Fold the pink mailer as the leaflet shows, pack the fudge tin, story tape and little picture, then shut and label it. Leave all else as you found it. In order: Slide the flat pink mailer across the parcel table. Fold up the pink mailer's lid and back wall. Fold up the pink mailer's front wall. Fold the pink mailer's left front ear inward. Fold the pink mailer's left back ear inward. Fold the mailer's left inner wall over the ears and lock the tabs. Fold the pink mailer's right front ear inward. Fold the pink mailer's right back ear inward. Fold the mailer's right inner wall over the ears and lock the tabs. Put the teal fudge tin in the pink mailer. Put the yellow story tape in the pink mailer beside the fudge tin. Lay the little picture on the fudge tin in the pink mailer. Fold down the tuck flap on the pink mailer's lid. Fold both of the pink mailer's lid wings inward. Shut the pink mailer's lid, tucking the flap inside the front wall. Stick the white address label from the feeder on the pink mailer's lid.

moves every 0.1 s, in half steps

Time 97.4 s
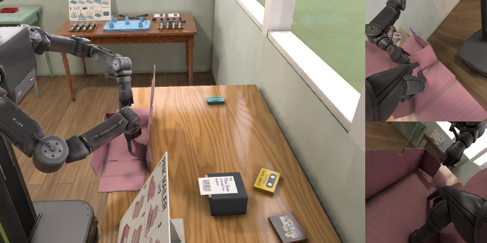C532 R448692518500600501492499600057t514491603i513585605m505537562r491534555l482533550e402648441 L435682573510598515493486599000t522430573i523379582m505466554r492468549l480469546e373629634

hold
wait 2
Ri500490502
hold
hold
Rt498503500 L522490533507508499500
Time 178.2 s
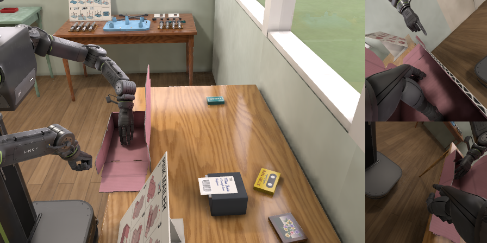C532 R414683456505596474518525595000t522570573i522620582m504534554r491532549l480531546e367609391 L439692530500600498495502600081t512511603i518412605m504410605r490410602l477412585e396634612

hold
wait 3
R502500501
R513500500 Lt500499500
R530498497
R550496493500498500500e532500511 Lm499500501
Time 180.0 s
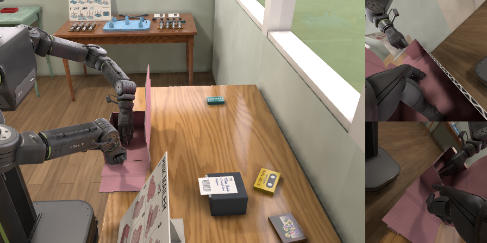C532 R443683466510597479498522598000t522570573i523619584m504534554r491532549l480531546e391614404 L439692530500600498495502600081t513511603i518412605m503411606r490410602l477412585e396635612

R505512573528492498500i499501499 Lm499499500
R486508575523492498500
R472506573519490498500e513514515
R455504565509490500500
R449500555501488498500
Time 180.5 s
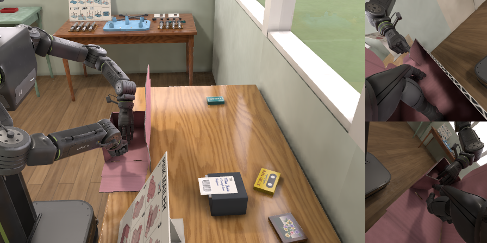C532 R441686481512599494491507599000t522570573i522619584m504534554r491532549l480531546e394618407 L439692530500600498495502600081t513511603i518412605m503410605r490410602l477412585e396634612

R458498537i500500499
R480498515i501500500
R518500477500504500500i500500499
R548498446502512501500i500501500
R552492416493516501500 Lm499500501
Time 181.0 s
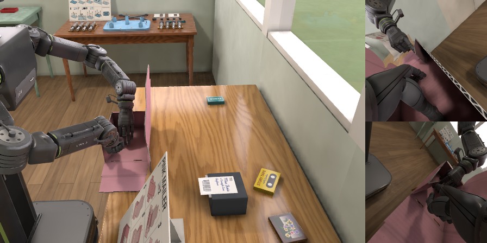C532 R439685482513599494490508599000t522570573i522618584m504534554r491532549l480531546e394618407 L439692530500600498495502600081t513511603i518412605m503410605r490410602l477412585e396634612

R537486405481514502500
R519486425481510502500
hold
R502496486496502500500 Lt500499500
hold
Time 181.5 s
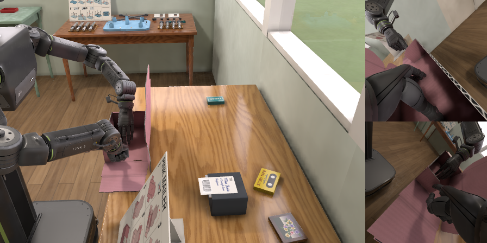C532 R444683469511598485497516599000t522570573i522619584m504534554r491532549l480531546e391615404 L439692530500600498495502600081t513511603i518412605m503410605r490410602l477412585e396634612

hold
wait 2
Lm499500502
R506496492498498499500 Lt500499500
R525482463490490497500
R547470434485484495500
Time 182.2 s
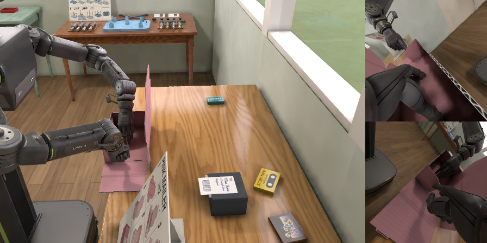C532 R446682466512598482494519598000t522570573i522619584m504534554r491532549l480531546e391614404 L439692530500600498495502600081t513509603i518412605m503410606r490410602l477412585e396634612

R570466420483482494500e518476509 Lt500501501
R588472423486484493500 Lm499500501
R603482434487488494500
R613494446489490495500
R619500455491492496500 Lm499500500
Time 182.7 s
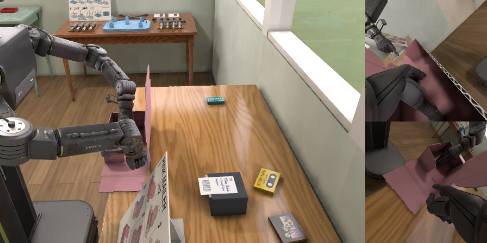C532 R466678451518595475485528595000t522570573i522619584m504534554r491532549l480531546e398612409 L439692530500600498495502600081t513510603i518412605m503411606r490410602l477412585e396634612

R617506470492492494500
R606518500
R583526535
R539522566
R495512571e514502522
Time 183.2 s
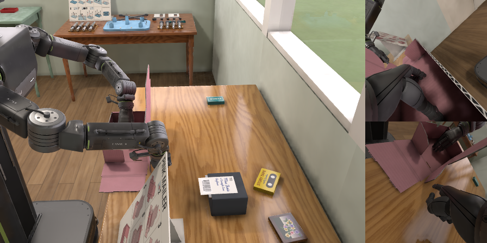C532 R483681455520594473483531594000t522570573i522619584m504534554r491532549l480531546e411616427 L439692530500600498495502600081t513511603i518412605m504410605r490410602l477412585e396634612

R456504545e485488471
R433500514500502500500e469490445
R421500498501508503500e460492436
R419502497504514506500e456494439 Lm499500502
R419506507506518510500
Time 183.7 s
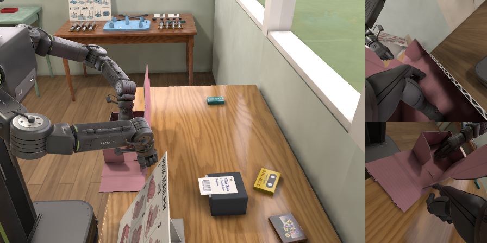C532 R470681458518594472487531594000t522570573i521619584m504534554r491532549l480531546e405614417 L439692530500600498495502600081t513510603i518412605m503410605r490410602l477412585e396634612

R422508518511518510500
R427514531521518508500
R434516539527518504500
R442518552529520500500 Lm499500501
R452514559526526497500
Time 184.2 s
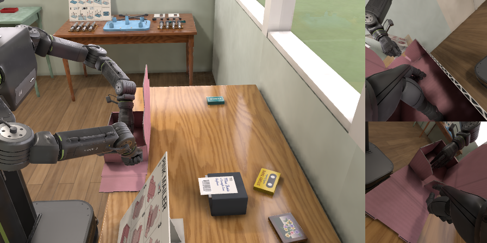C532 R456685466512598484500516599000t522570573i521618585m504534554r491532549l480531546e397616409 L439692530500600498495502600081t513511603i518412605m503411606r490410602l477412585e396635612

R462510566520532492500
R471506568514538489500e492502494
R485502573511540486500e505500504
R500500573510538485500
R522500570505534485500
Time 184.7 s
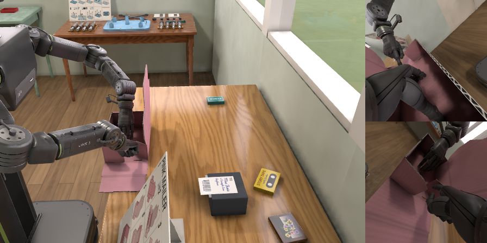C532 R452686480518598489528506596000t522570573i522618585m504534554r491532549l480531546e395617408 L439692530500600498495502600081t513510603i518412605m503410605r490410602l477412585e396634612

R533502560502528486500
R527500540
R510500511502506496500
R480498473502490505500 Lt500501500
R465496443501476512500
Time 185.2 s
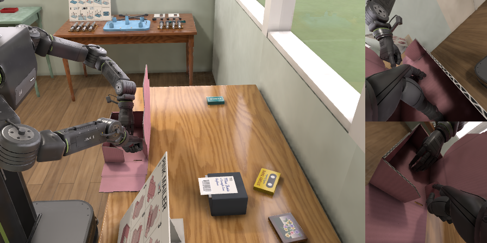C532 R455686484520597489534504594000t522570573i522619584m504534554r491532549l480531546e398619411 L439692530500600498495502600081t513511603i518412605m503410605r490410602l477412585e396634612

R470494428498466514500
R489494430495462515500
R510494434493460514500 Lm499500500
R519494442494464513500 Lt500499500
R514494462496476509500
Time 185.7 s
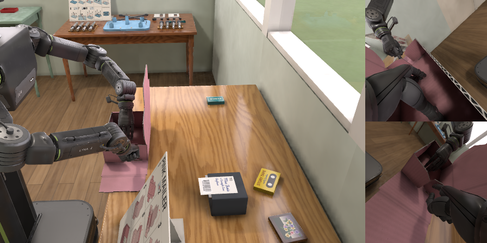C532 R454685471513599489508510599000t522570573i522619584m504534554r491532549l480531546e395615407 L439692530500600498495502600081t513511603i518412605m503410605r490410602l477412585e396634612

R507496481
Lt501499500
hold
Lt500499501m499500502
hold
hold
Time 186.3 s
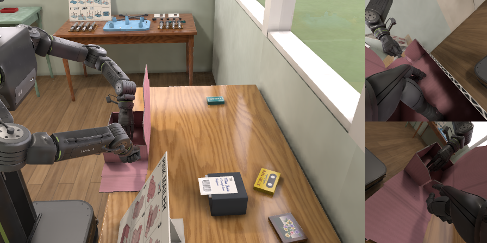C532 R454685469512599489505511599000t522570573i522619584m504534554r491532549l480531546e395615407 L439692530500600498495502600081t513511603i518412605m503410605r490410602l477412585e396634612

hold
hold
R488502488513506500500
R477506473529514500500
R467508462538520500500
R466510459542522500500 Lm499501501
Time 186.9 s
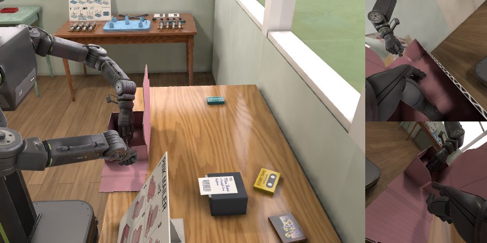C532 R451685466512599500510499599000t522570573i522619584m504534554r491532549l480531546e389617403 L439692530500600498495502600081t513510603i518412605m503410605r490410602l477412585e396634612

R465510461542524500500
R467510462542524500500 Lt500499500
R466508466542524500500
R462510468541526498500
R458512473539528497500 Lt500499500
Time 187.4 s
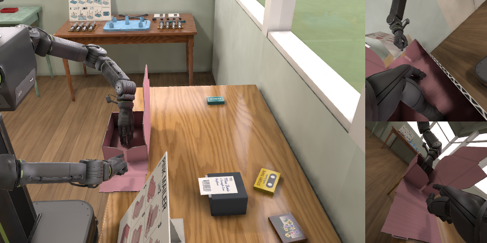C532 R444687460514595528527469591000t522570573i522619584m504534554r491532549l480531546e375620396 L439692530500600498495502600081t513510603i518412605m503410605r490410602l477412585e396634612

R454514476538530496500
R452516479531528495500e432520485 Lt500498500
R453518486527528495500e425532490
R452520490522528495500e413544496 Lt500498500m499500501
R445522489520530496500e396554503
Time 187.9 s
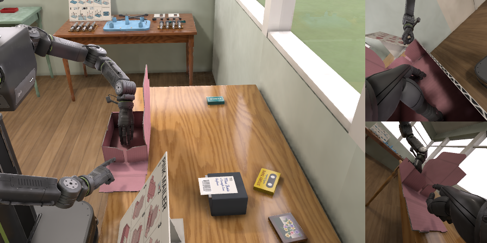C532 R435690457525586544543449575000t522570573i522619584m504534554r491532549l480531546e360625393 L439692530500600498495502600081t513508603i518412605m503410605r490410602l477412585e396634612

R437524487520532494500e380562513 Lt500498500
R432526485520536494500e364568528
R430530484521540493500e354572545
R427530485521542493500e349574565
R428530488521544493500e349572583 Lt501499501
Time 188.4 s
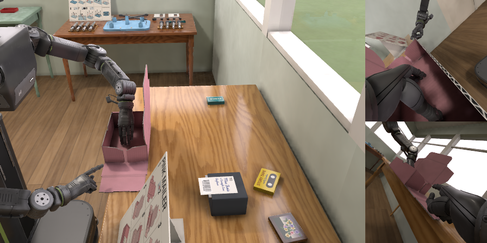C532 R422695454541577549556437553000t522570573i522619584m504534554r491532549l480531546e333639399 L439692530500600498495502600081t513507603i518412605m503410605r490410602l477412585e396634612

R432534489524542492500e359572603 Lt500502500
R439540488525540490500e378574619
R461562488529528485500e430586626 Lt500503499e506496496
R488586488532512480500e494602624
R519600489535500477500e562610612 Lt500501500
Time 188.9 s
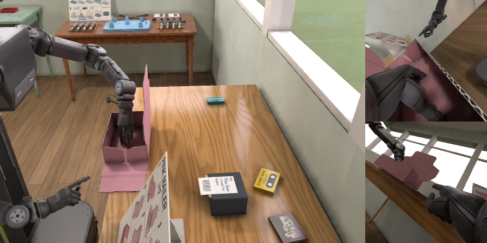C532 R412703452557565549561426528000t522570573i522619584m504534554r491532549l480531546e313656422 L438692530500600498495502600081t513509603i518412605m503410605r490410602l477412585e397634612

R539602492534492476500e611604596 L500510500t500501500
R556574498527490482500e624580575 Lt500501501
R569538504e607554554 Lm500500501
R557490505e551524531
R534452503499498502500e497506516
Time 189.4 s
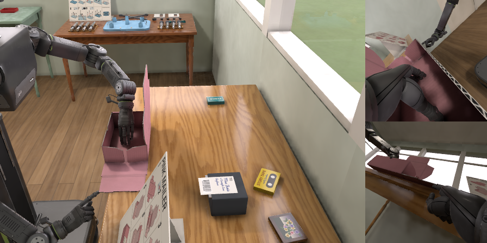C532 R423717451563546563549414514000t522570573i522619584m504534554r491532549l480531546e333671438 L439692530500600498495502600081t513510603i518412605m504410605r490410602l477412585e397634612

R513426502496500503500e458492504
R500416504494500504500
R498414513494498504500
R499414520494496504500 Lt500501500
R501414525490490506500
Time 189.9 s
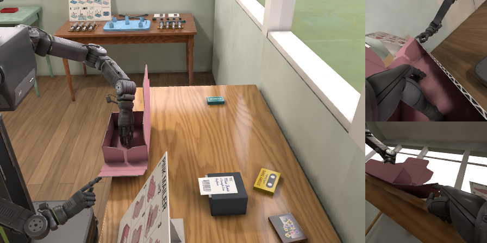C532 R425701453561550562551416518000t522570573i522618585m504534554r491532549l480531546e324669436 L439692530500600498495502600081t513510603i518412605m503410605r490410602l477412585e397634612

R501416529485482508500e482462436
R502418537480474508500e500454418
R504422542480470508500e517450409
R508428548478468509500
R510432554474466512500
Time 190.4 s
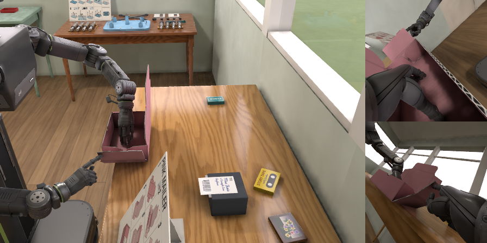C532 R425685461546562563552423538000t522570573i521618585m504534554r491532549l480531546e324659420 L439692530500600498495502600081t513511603i518412605m503410605r490410602l477412585e397634612

R510440558472466513500
R511446561470466512500
R512456563470466512500
R512462563467468513500
R512470557464472516500
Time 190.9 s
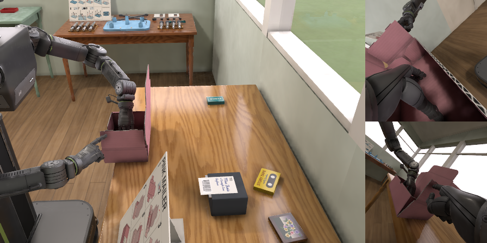C532 R427675473525579557546439565000t522570573i521619584m504534554r491532549l480531546e342645402 L439692530500600498495502600081t513511603i518412605m503410605r490410602l477412585e397634612

R510474549461476517500
R511482541460480518500
R513488537458482518500
R514494536457482515500 Lt500499500
R515498534456484512500
